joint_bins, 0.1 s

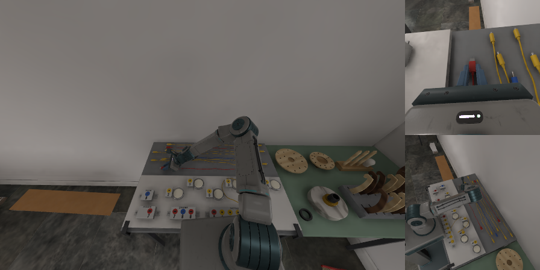R joints 15 75 50 105 25 3 -111, 517 354 15, 6 75 -66, 100 -8 0, 16. Torso joints 569. Base. Camera 5 144 785, 72 -5 -69, -7 -100 0

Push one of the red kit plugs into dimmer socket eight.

128 123 128 131 129 128 131 0 128 128 128 128
